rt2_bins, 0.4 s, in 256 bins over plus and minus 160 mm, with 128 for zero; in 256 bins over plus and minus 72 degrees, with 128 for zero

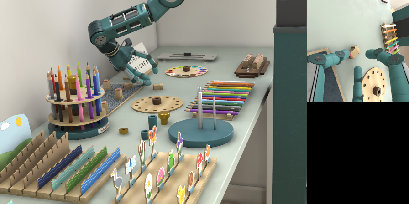R 359 19 49, -72 -26 -64, -60 70 38, 38, tips 0 -28 152, 23 13 152, -24 14 152. Base. Camera -179 1640 515, 30 -90 -31, -95 -29 -6

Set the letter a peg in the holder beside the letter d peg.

0 117 122 109 129 127 127 203 128 131 128 126 127 128 130 127 128 128 128 128
